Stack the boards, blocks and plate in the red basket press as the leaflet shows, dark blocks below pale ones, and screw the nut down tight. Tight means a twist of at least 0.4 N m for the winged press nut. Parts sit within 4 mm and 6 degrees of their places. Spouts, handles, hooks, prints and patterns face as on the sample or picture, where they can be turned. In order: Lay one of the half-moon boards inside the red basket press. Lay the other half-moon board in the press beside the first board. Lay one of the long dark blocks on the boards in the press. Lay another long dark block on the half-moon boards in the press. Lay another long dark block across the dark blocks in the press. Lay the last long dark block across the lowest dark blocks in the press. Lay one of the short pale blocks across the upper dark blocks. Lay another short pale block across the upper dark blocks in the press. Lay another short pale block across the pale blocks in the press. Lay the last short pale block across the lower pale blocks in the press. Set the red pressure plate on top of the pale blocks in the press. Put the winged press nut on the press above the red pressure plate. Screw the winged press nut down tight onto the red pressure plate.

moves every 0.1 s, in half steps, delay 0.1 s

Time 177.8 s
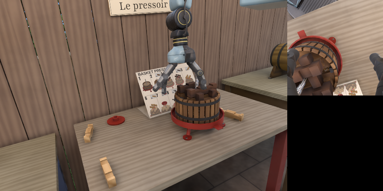C520 R533567438501598482400501500149t500412676i530624658m500585678r470621660e561388466

R456514472483522503500e552552544
R429524458476536504500e558582558
R412532452471544506500e549600560
R409538450471546508500e532604552
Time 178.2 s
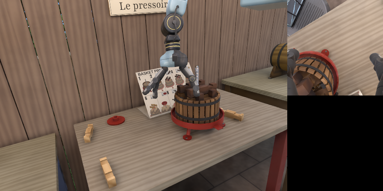C520 R520571430494595468402501522150t500412676i530623658m500585678r470624657e570403477

R409542449475546510500e521606544
R412544448479546512500e515606537
R419542451483542512500e491588522
R425540454485540513500e442552500
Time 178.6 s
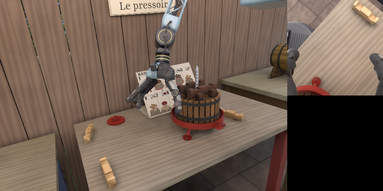C520 R501580419476588459415501552150t500412676i530623658m500585678r470625657e571424484

R429538454488538512500e394520479
R439536461491534509500e374508462
R446532465494530508500e378506458
R448530465494528508500
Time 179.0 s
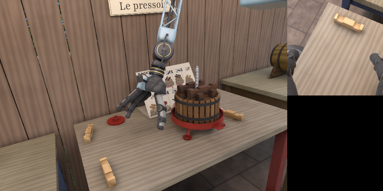C520 R487588410459582460430501572150t500412676i530623658m500585678r470625657e549428478

R439536461496534509500
R430544452496538509500e382546446
R423552449498534508500e390562443
R423556449499528506500e401570442
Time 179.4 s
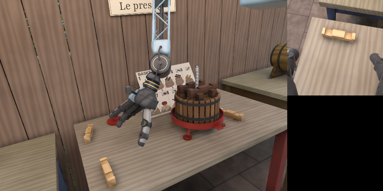C520 R471597401446578468450501587150t500412676i530623658m500585678r470625657e526438468

R427556453500518504500e416564445
R435554459e433556451
R454544471
R475530483e476530481
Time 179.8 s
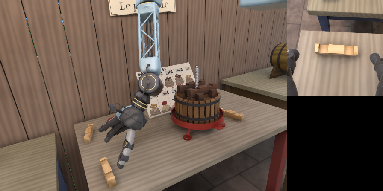C520 R458608392442577472457500590150t500412676i530623658m500585678r470625657e512450459

R490516493e494518495
Re496506496
hold
hold
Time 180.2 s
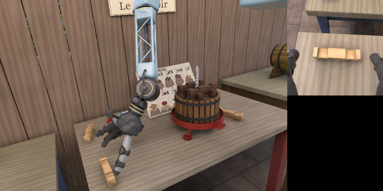C520 R456610391442576472457500590150t500412676i530623658m500585678r470625657e511452458

R492518503500502500500
R483536503e493536492
R480544499500502500500e495544493
R484542497e496542494
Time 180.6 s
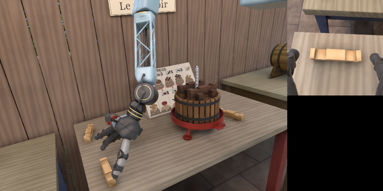C520 R453616391442576473458500591150t500412676i530623658m500585678r470625657e510458457

R490538497e496536494
R494530499t500502500m500499500e496528494
R496522500t500505500m500495500e495518493
R499514497t500508500m500492500e499514497
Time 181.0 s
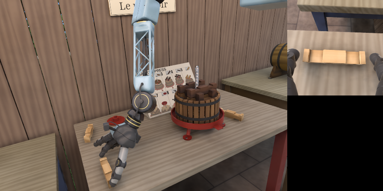C520 R452623391441576473458500591145t500415676i530623658m500583678r470625657e510465455

Rt500510500m500490500
Rt500502501i500501499m500496501r500499500
R499500502t500511503i500498501m500480503r500497503
Rt500524503i500495504m500460502r500493506
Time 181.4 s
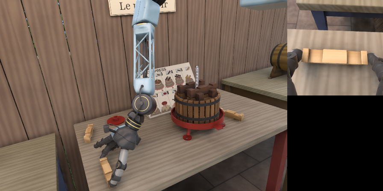C520 R452624391441576473459500591129t500421677i530620661m500573680r470623658e510466455

Rt500534502i500493506m500449498r500492506
R500500500i500494504r500490508
Rt500535501i500495503m500447496r500494505
Rt500534501i500496503r500497502
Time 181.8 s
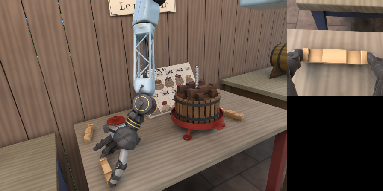C520 R452624391441576473459500591127t500423677i530611668m500573679r470611669e510466455

R500498500i500492505r500498501
R502490501
R505476503i500497502r500496502
R517458511i500497502r500495503e511460514
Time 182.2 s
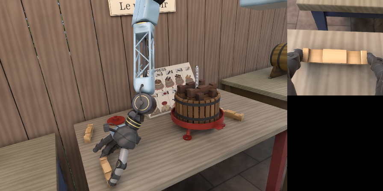C520 R452620392441576473459500591127t500423677i530605672m500573679r470606671e510464455

R533444519r500494503e523448525
R550434534i500499500m500448497r500495503e540436537
R565432541500500500500
R573434547500502500500i500499500m500447497r500496502e566434551
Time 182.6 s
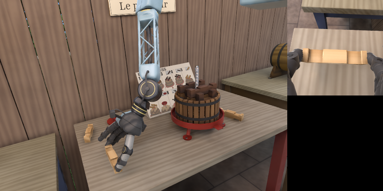C520 R464606399441577474459499591127t500423676i530603673m500573679r470601674e517450462

R574436550i500496502r500498501e577440551
R573436551e586440551
R573436552497500501500i500496502r500498500e591440547
R572436553e593436542
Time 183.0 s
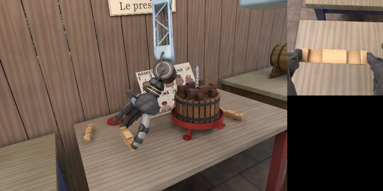C520 R478594409441576475460499592126t500423677i530599675m500573679r470598675e534436472

R571436555i500497501r500498501e600438536
R568436556r500497501e607434533
R566436555e614436527
R568436556i500498501
